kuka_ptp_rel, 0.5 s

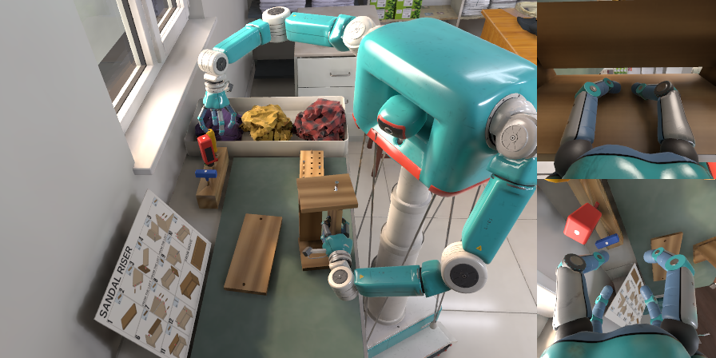R joints 48 77 -48 95 90 -77 -59, 476 -425 313, 13 14 -98, 8 99 15, 65, tips 0 -39 123, 39 0 123, 0 39 123, -40 0 123. L joints 22 16 -46 64 -57 77 -66, 287 -8 153, -43 -90 -1, 63 -30 72, 19, tips 0 18 121, 19 0 122, 0 -14 122, -13 0 122. Torso joints 634. Base. Camera 755 663 1090, -27 -68 -68, -90 43 -7

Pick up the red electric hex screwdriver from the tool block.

R: PTP_REL {A1 -3.55, A2 -5.60, A3 0.63, A4 -22.10, A5 2.36, A6 5.21, A7 -24.96}
R: GRIP(65.4)
L: PTP_REL {A1 -0.03, A2 0.03, A3 0.00, A4 0.05, A5 0.00, A6 0.00, A7 0.00}
L: GRIP(3.7)
